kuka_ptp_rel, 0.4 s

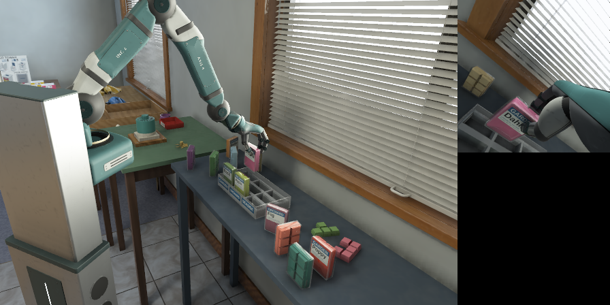R joints 42 35 121 -26 1, 487 -362 169, 17 -14 -98, 72 -66 22, 20, tips 15 27 124, 20 60 125, 4 64 125. Torso joints 777. Base. Camera -582 -727 643, 84 37 -39, 41 -91 2

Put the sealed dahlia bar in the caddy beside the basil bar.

PTP_REL {A1 -2.12, A2 1.02, A3 3.25, A4 -2.99, A5 1.48}
GRIP(5.0)
